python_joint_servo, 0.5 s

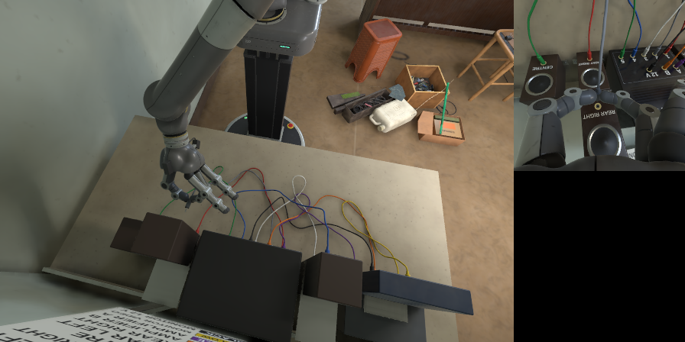R joints -24 53 -49 111 -57 -56 14, 702 -80 209, 56 18 -81, -1 98 21, 4, tips 0 -17 159, 30 126 156, 0 11 161, -30 123 158. Torso joints 897. Base. Camera 876 158 863, -42 -10 -90, -22 98 0
arm.servo_j([-0.424, 0.925, -0.857, 1.935, -1.001, -0.981, 0.244])
arm.gripper.move(0.004)
arm.move_thumb(0.000, -0.017, 0.159)
arm.move_index(0.030, 0.126, 0.156)
arm.move_middle(0.000, 0.011, 0.161)
arm.move_ring(-0.030, 0.123, 0.158)
torso.move(0.897)
base.move(0.000, 0.000, 0.000)

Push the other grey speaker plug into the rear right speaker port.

arm.servo_j([-0.385, 0.973, -0.851, 1.748, -1.220, -0.992, 0.492])
arm.gripper.move(0.000)
arm.move_thumb(0.000, -0.009, 0.154)
arm.move_index(0.030, 0.128, 0.153)
arm.move_middle(0.000, -0.001, 0.154)
arm.move_ring(-0.030, 0.127, 0.155)
